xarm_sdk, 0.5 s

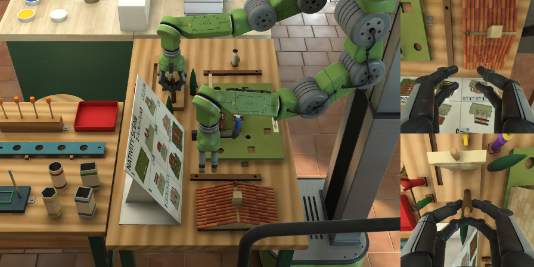R 602 -113 115, 1 -1 -100, -100 0 -1, 12, tips 18 -13 146, 18 15 145, -18 5 142, -18 -5 142. L 479 297 156, -1 1 -100, 1 100 1, 34, tips 18 25 146, 18 -25 146, -18 -25 146, -18 25 146. Base. Camera 518 1376 1383, -1 -70 -71, -100 1 1
right.set_servo_cartesian([602.1, -112.7, 115.1, -179.7, -0.5, -90.2])
right.set_gripper_position(82)
right.move_thumb(18.3, -13.4, 145.6)
right.move_index(18.4, 14.7, 145.2)
right.move_middle(-18.4, 5.4, 141.7)
right.move_ring(-18.4, -5.3, 141.7)
left.set_servo_cartesian([479.3, 296.6, 155.9, 179.6, -0.4, 179.4])
left.set_gripper_position(227)
left.move_thumb(18.2, 24.9, 146.5)
left.move_index(18.4, -24.8, 146.4)
left.move_middle(-18.4, -24.7, 146.5)
left.move_ring(-18.4, 24.7, 146.5)
base.move(0.0, 0.0, 0.0)

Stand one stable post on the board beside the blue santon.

right.set_servo_cartesian([602.8, -113.0, 145.5, -179.6, -0.5, -90.2])
right.set_gripper_position(0)
right.move_thumb(18.3, 9.6, 133.6)
right.move_index(18.4, -17.4, 128.2)
right.move_middle(-18.4, -16.4, 128.8)
right.move_ring(-18.4, 16.5, 128.8)
left.set_servo_cartesian([479.4, 296.6, 156.0, 179.6, -0.4, 179.4])
left.set_gripper_position(225)
left.move_thumb(18.2, 25.0, 146.4)
left.move_index(18.4, -24.5, 146.5)
left.move_middle(-18.4, -24.4, 146.2)
left.move_ring(-18.4, 24.3, 146.2)
